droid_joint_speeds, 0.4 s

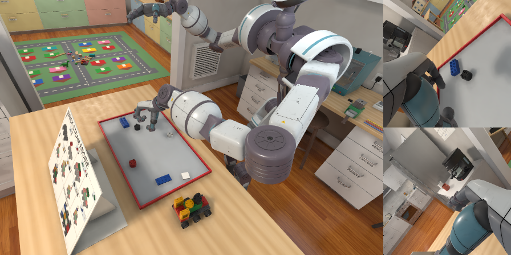R joints 17 60 31 127 -108 51 -91, 629 -411 457, 53 81 -25, 82 -57 -9, 119, tips 21 -14 152, 30 130 154, 6 130 155. L joints 102 40 -98 113 43 -48 25, 703 2 108, 31 13 -94, -51 86 -5, 27, tips 24 -25 133, 25 -91 135, 9 -54 93. Torso joints 487. Base. Camera 766 741 783, -29 -68 -67, -95 30 10

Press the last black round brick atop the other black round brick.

[0.00, 0.00, 0.00, 0.01, -0.01, 0.00, 0.01, 0.00, 0.000, 0.000, 0.000, 0.000, 0.000, 0.000, 0.000, 0.000, 0.000, -0.18, -0.43, 0.01, -0.40, -0.23, -0.05, 0.20, 0.78, 0.000, 0.000, 0.000, 0.000, 0.000, 0.000, 0.000, 0.000, 0.000, 0.001, 0.000, 0.000, 0.000]
